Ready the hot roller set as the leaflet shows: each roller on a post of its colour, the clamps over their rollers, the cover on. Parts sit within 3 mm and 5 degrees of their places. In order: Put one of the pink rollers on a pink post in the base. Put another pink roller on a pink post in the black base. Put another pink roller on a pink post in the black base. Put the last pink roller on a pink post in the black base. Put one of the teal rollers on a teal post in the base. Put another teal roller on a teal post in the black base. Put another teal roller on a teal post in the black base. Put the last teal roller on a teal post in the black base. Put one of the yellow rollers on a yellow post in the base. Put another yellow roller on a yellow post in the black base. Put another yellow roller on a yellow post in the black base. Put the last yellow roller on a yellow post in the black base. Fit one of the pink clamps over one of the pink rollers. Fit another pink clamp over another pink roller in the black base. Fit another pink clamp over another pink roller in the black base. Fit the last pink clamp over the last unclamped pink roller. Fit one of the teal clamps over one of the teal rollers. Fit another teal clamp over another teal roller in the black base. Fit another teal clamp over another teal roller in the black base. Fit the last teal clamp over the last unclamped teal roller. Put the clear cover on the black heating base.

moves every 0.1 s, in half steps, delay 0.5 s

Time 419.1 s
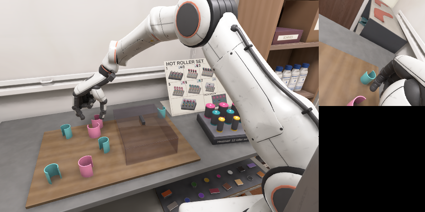C528 R432606424500600500400500494036t521527677i522606678m509562605r486557593l470555584e524507355

R501538497
R504532499
R504524499
hold
R502502499
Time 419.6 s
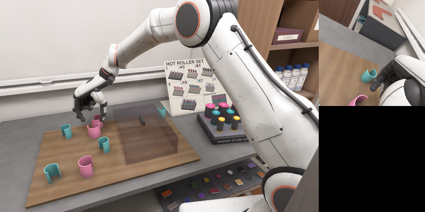C528 R431610424501600499400501498036t521527677i522606678m509562605r486557593l470555584e524507355

hold
Rt500503500i499498500
Rt500506500i499495500
Ri500495500
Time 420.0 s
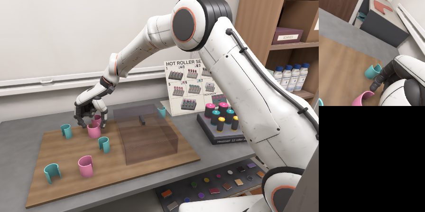C528 R431617424501600500400501499036t521527677i522606678m509562605r486557593l470555584e522509357

Rt500505500i500495500
Rt500504500i500495500
Rt500502499i500497499
Rt501506499i501493499m500500497r500500497l500500498
Rt501511498i501489498m500499495r500500496l501500496
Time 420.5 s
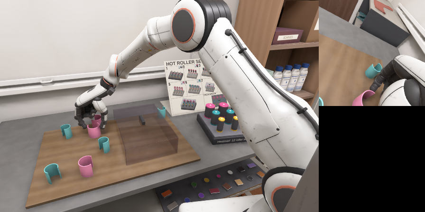C528 R431618424500600500400500499032t521530677i521605678m509562605r486557593l470555584e522509357

Rt501512498i501489498r500500496
Rt501513498i501488498m500500495r500500496l501501496
Rm500500495r500500496l501501496
Rm500500496r500501496
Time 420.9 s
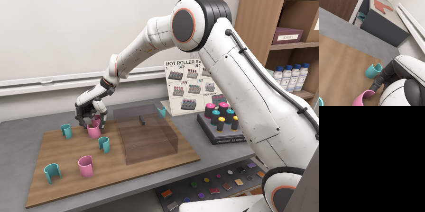C528 R431618424500600500400500499028t521532677i521601678m509562605r486557593l470555584e522509357

Rm500500496r499501496l500501497
R503494497i502487497m500500496r499501496l500501497
R501478497m500500496r499501496l500501497
R502456499m500501497l500501497
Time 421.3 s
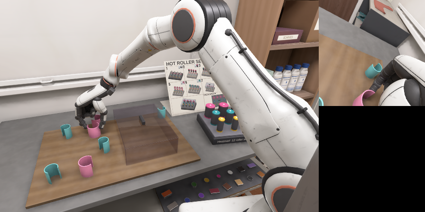C528 R431618424500600500400500499026t521534677i521600678m509561599r486557588l470556579e522509357

R502426499
R506404500500502500500t501513497i501488498m500502498r500502498l500501499
R527392504500508500500
R556396511500518500500
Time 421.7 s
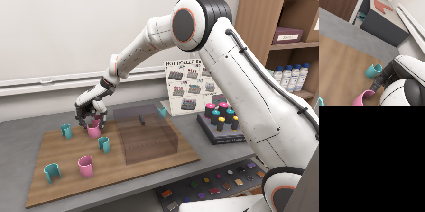C528 R431617424500600500400500499026t521534677i521600678m509561593r486558583l470558575e522509357

R584426517500532500500r499502499
R598468520497546499500
R598490520497552499500
R591496518499554498500
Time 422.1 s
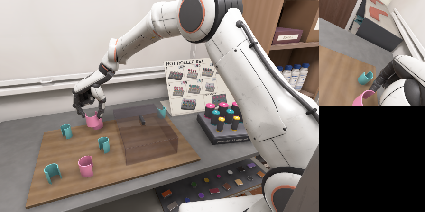C528 R432601424500600500400500501027t521534677i521600678m509563590r486559580l469559573e525504353

R586498516501554497500
R583500515501554497500
R583500515500554496500
R581500516500552496500
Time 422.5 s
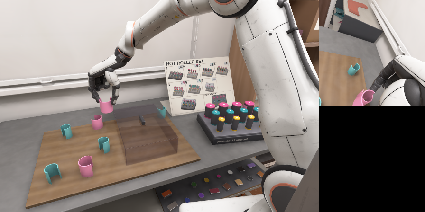C528 R450588428499600500404499528027t521534676i521600678m509564589r485561579l469559572e537492344

R577498515501550497500
R576498513501550497500
R574498514500548496500
R574500514500548496500
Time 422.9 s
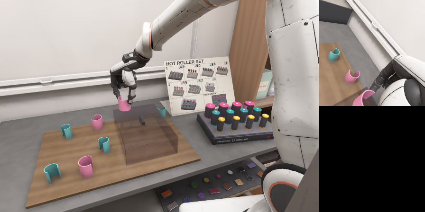C528 R468588432499600499424499565027t521534676i521600678m509564589r485561579l469559572e546485334

R577502515500550496500
R581500516500552496500
R584500517500554496500
R586498518500556496500
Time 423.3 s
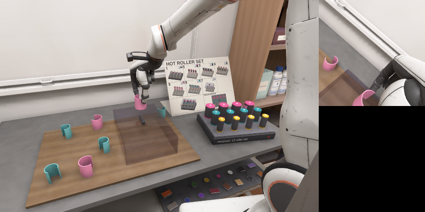C528 R485588435498600499454500589027t521534676i521600678m509564589r485561579l469559572e551482327

R584498517500554496500
R584500517500554496500
R584502517500556496500
R582500518500556496500
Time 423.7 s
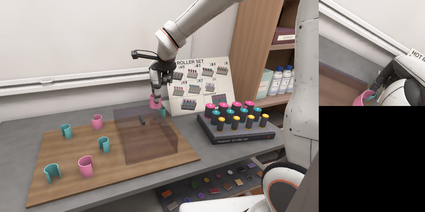C528 R501588439498600499491501600027t521534676i521600678m509564589r485561579l469559572e554480324

R584500517499556496500
R586502516499556496500
R584502519499556496500
R582502518499554496500
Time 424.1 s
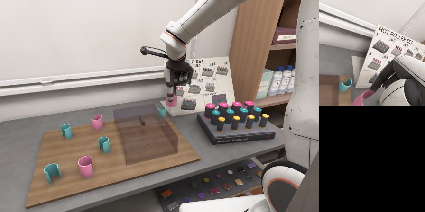C528 R520588443498600500532501595027t521534676i521600678m509564589r485561579l469559572e555480325

R584502517499554496500
R584500517499554498500
R584500517499556498500
R581502516499556496500
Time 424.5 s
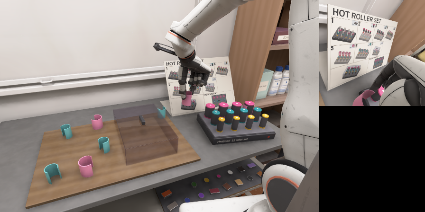C528 R538588446498600500568501573027t521534676i521600678m509564589r485561579l469559572e554482330

R581502516499554496500
R586502518499554498500
R589502519499554498500
R600502521499554498500
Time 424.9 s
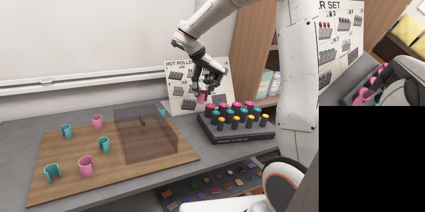C528 R556587451498600500592501539027t521534676i521600678m509564589r485561579l469559572e554485339

R602504520497544499500
R599508517497532499500
R580512514499518498500
R549518509
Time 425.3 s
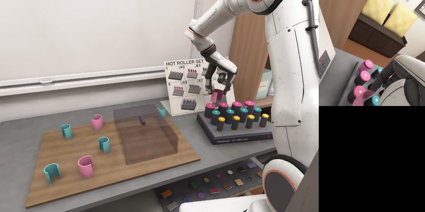C528 R574587454499600501600501499027t521534676i521600678m509564589r485561579l469559572e556491350

R523516504501502497500
hold
R499500498
hold
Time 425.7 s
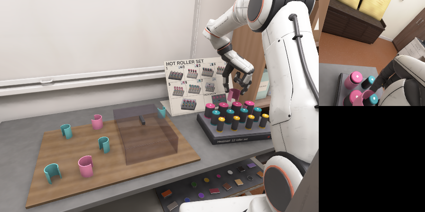C528 R595589459499600500595501469027t521534676i521601678m509564589r485561579l469559572e563500363

hold
hold
hold
R499498496
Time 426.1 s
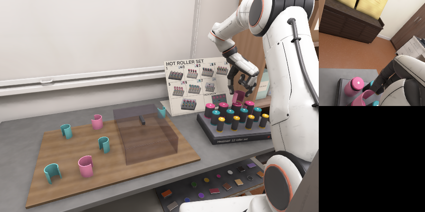C528 R600591460500600500595500467027t521534676i521600678m509564589r485561579l469559572e566503366

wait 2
R499498498
hold
R499500498
R502504499
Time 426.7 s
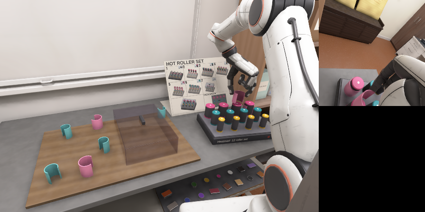C528 R600591460500600500595500467027t521534676i521600678m509564589r485561579l469559572e565503366

R503508503502502499500t500512498
R503510501502504499500
R502514499
R501524497
R501534497
R501550497
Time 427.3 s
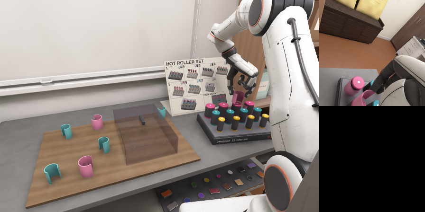C528 R600592460500600500594500467027t521534676i521600678m509564589r485561579l469559572e565503366

R501560497
R499552496
R499532498
R501512497
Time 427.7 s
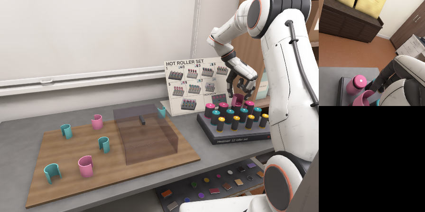C528 R600597460500600501594500466027t521534677i521600678m509564589r485561579l469559572e566504367

R501504497
hold
hold
Rt501510498i502490498
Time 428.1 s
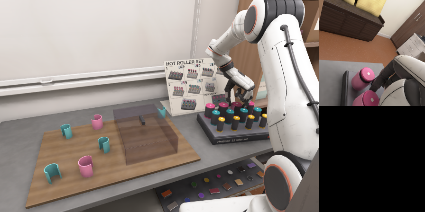C528 R600608460501600500594500466027t521534677i521600678m509564589r485561579l469559572e566507370

Rt500504499i500496499
Rt500499500i500501500
Rt500499500i500501500
Rt500498500i500502500
Rt500498500i500502500
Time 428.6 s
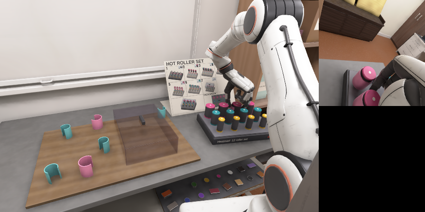C528 R600610460501600501594500466027t521534677i521600678m509564589r485561579l469559572e566508371

Rt500497500i500503500
Rt500497500i500502500m500499503r500499502l500499502
R499494498m500499508r500498506l501498505
R499480498t501499500m500498510r501495507l502496506
R499462498t501498500i500501500m499499510r500498508l501498507
R483444496m499500507r500500505
R458432492498498501500m500501505r500501505l500501504
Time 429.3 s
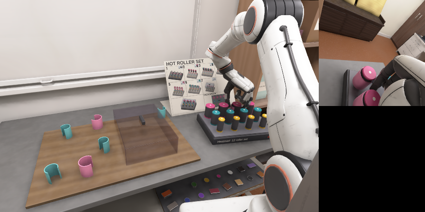C528 R600610460501600501594500466032t520530677i521604678m509564589r485561579l469559572e566508371

R418446489498490501500r500500503l501500503
R387476484500484500500r500500503
R369496482500476500500
R369498482498470501500r500500501l500500501
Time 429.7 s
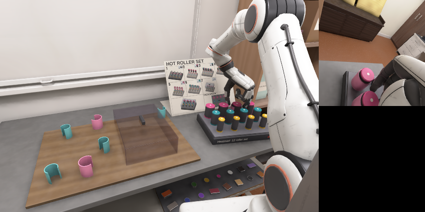C528 R600606460501600501594500466034t521528677i521605678m509561600r486557587l470555579e565507369

R371498481498466501500
R372498481499466503500
R370498480499466503500
R371498481501466502500
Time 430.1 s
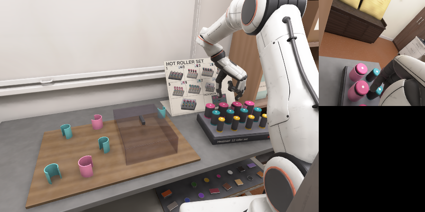C528 R584596458500600501596500472036t521527677i521606678m509562605r486558593l470556584e559501364

R371500481501464502500
R373498483499464503500
R371498483500464504500
R373498483500466504500
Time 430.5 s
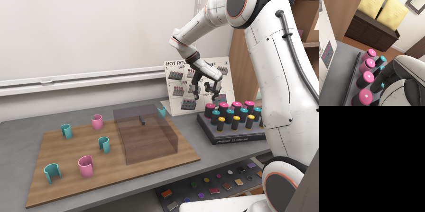C528 R555596455501600500600499497036t521527677i521606678m509562605r486558594l470556585e549498358

R372498481501464502500
R371498481501464502500
R373498483500466504500
R374498485500464504500
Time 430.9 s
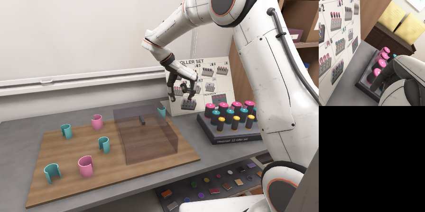C528 R526596452501600500597499523036t521527677i521606678m509562605r486558594l470556585e539497353

R371498483501464504500
R371500481501464502500
R373498483501464502500
R374498485500464504500
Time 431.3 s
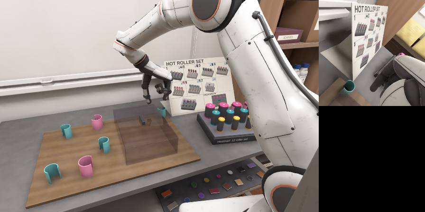C528 R497596448501600500587499548036t521527677i521606678m509562605r486558594l470556585e529499350

R374502485500468504500
R380508484501474504500
R401522487501482504500
R425536490501490504500
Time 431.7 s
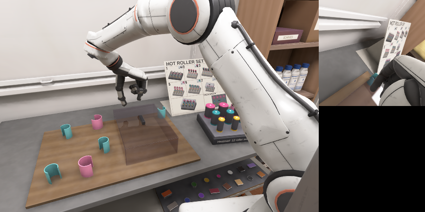C528 R469596445502600500572499570036t521527677i521606678m509562605r486558594l470556585e519505348

R463540497
R487534501
R501518502
hold
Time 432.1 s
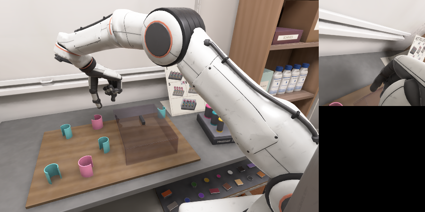C528 R441597441502600499553500585036t521527677i521606678m509562605r486558594l470556585e507516348

hold
hold
hold
R504498500
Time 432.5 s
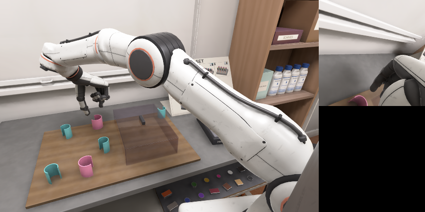C528 R430605440501600500549499587036t521527677i521606678m509562605r486558594l470556585e500526349

R506496500
hold
hold
hold
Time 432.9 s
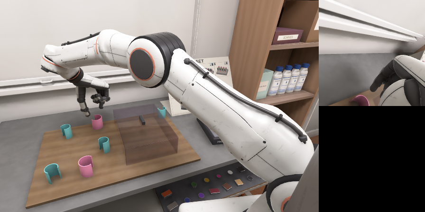C528 R430606440500600500549500587036t521527677i521606678m509562605r486558594l470556585e501526349

R500518500
R501536502
R503544501
R502536499
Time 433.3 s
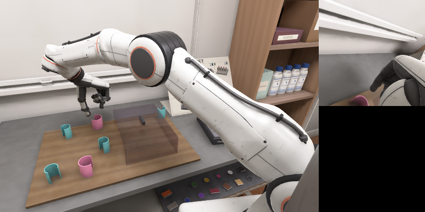C528 R430606440500600500549500587036t521527677i521606678m509562605r486558594l470556585e501525349

R501530497
R503524497
R504510499
R502500499
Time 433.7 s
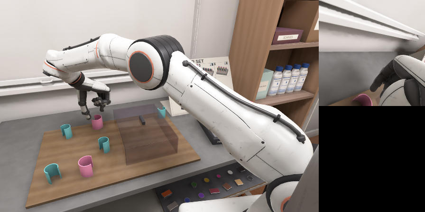C528 R430611441501600500549500587036t521527677i521606678m509562605r486558594l470556585e500527350

hold
Rt500503500i500497500
Rt500505500i500495500
Rt500505500i500495500
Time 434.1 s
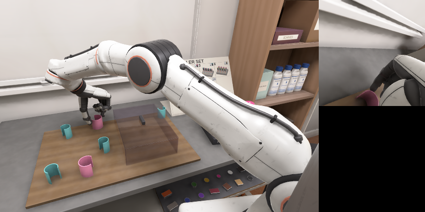C528 R430618441501600500549500587036t521527677i521606678m509562605r486558594l470556585e499530350

Rt500504500i500495500
Rt500504500i500495500
Rt500501500i500498500
Rt501506499i501494499m500500498r500500498l501500498
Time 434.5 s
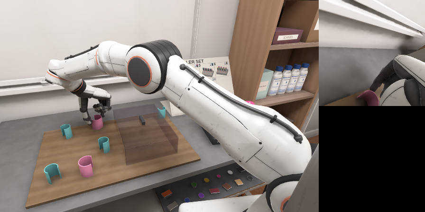C528 R430618441500600500549500587034t521528677i521605678m509562605r486558594l470556585e499530351

Rt501510498i501490498m500499495r500500496l501500496
Rt501512497i501488497r500500496
Rt500513497i501487497m500500495r500500496l501501496
Rt501513498m500500495r500500496l501501496
Rm500500496r500501496
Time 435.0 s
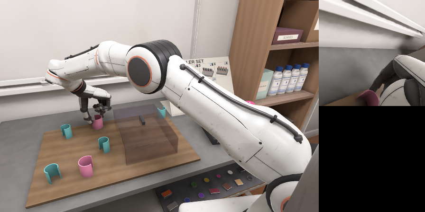C528 R430618441500600500549500587029t521531677i521601678m509562605r486558594l470556585e499530350

Rm500500496r500501496l500501497
R503494497m500500496r500501496l500501497
R504478499
R502456499m500501496r499501497l500501497
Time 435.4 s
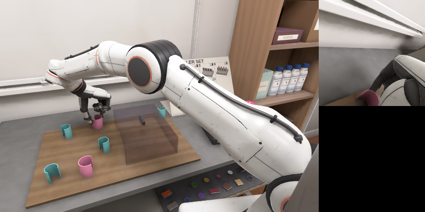C528 R430618441500600500549500587026t521533676i521599678m509561600r486557589l470556580e499530350

R502426499
R506406498500498500500m500502498r499502498l500501498
R529394502500494500500
R553394505500490500500
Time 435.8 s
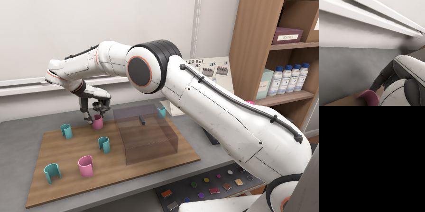C528 R430618441500600500549500587027t521533677i521599678m509562594r486558584l470558576e499530350

R574428508498482501500m500500499r500501499
R585468508498476501500
R591490508500474500500
R600490509500468500500
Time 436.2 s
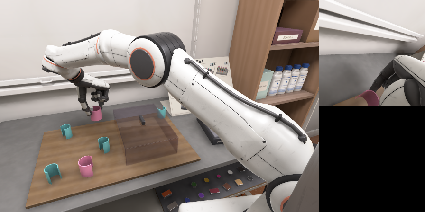C528 R430604441500600500549500587027t521533677i521599678m509563590r486559581l469559573e501525349

R616492511500462500500
R627496513501456502500
R634496513501454502500
R625494512500458500500
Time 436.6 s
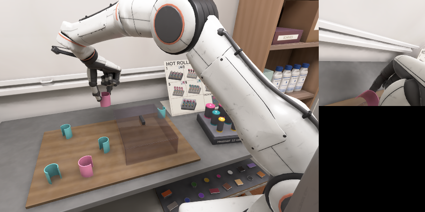C528 R444589443500600500537500593027t521533677i521599678m509564589r486561580l469559572e515506345

R601494510501466502500
R589498508500468500500
R583498509500472500500
R576496509500474500500
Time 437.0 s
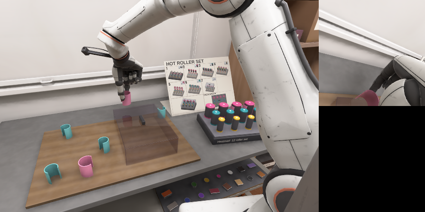C528 R468588445500600500509500600027t521533677i521599678m509564589r486561580l469559572e534490338

R571496507500476500500
R571498507500476500500
R571498507500476500500
R571498507498476501500
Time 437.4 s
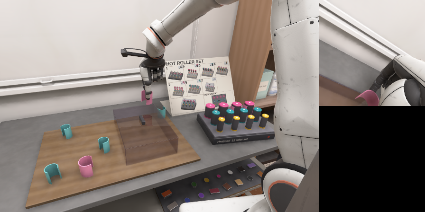C528 R491588447500600500479500598027t521533677i521599678m509564589r486561580l469559572e549484333

R571498507498476501500
R574498508500474500500
R579498506500472500500
R591498508500466500500
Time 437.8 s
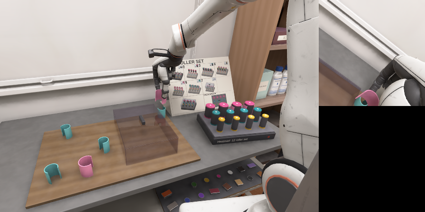C528 R507588449500600500461500592027t521533677i521599678m509564589r486561580l469559572e555482332

R601500510500464500500
R615500514498458501500
R627500513498454501500
R638500513498454501500
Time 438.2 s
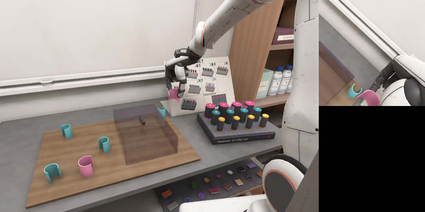C528 R522588451500600500444500583027t521533677i521599678m509564589r486561580l469559572e560482333

R638502513497456499500
R622506511497468499500
R604510509497480497500
R572514504497490497500
